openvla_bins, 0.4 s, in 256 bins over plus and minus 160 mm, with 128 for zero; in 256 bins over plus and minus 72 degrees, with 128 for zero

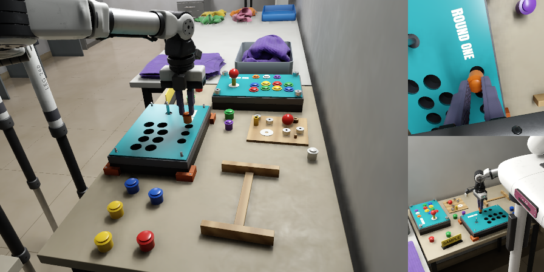R -48 -71 838, 7 85 51, 98 5 -21, 17. Base. Camera 480, -7 -85 -52

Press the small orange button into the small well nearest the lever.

130 137 133 128 128 128 0 128 128 128
